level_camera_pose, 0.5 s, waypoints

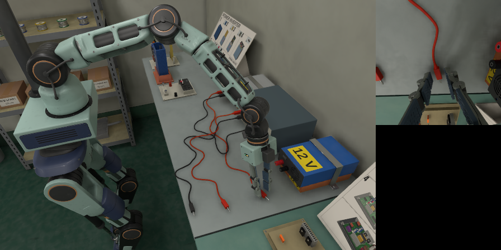R 200 698 518, 13 97 -22, 85 1 52, 30. Base. Camera 731, -4 63 78, 100 7 0
R550674379513597478585501552030 B500500500

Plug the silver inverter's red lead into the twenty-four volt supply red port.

R550677379513597478585500552000
